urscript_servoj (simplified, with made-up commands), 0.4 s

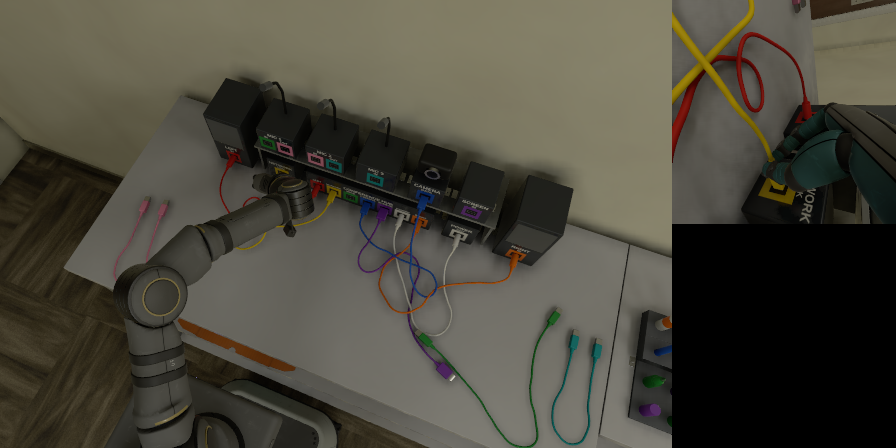R joints -37 55 -56 84 101 67 -150, 622 113 35, 56 0 -83, 0 100 0, 0, tips 15 31 104, 15 45 105, 5 38 53. Torso joints 494. Base. Camera 164 -233 1000, 39 17 -91, 37 -93 -1
servoj([-0.6492, 0.9576, -0.9690, 1.4693, 1.7559, 1.1779, -2.6231])
rq_move(255)
set_thumb([0.015, 0.031, 0.104])
set_index([0.015, 0.045, 0.105])
set_middle([0.005, 0.038, 0.053])
set_torso([0.494])
set_base([0.000, 0.000, 0.0000])

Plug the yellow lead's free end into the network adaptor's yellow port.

servoj([-0.6237, 0.9832, -0.9608, 1.4203, 1.7639, 1.1681, -2.6071])
rq_move(253)
set_thumb([0.014, 0.045, 0.099])
set_index([0.016, 0.032, 0.100])
set_middle([0.005, 0.037, 0.053])
set_base([0.000, 0.000, -0.0002])
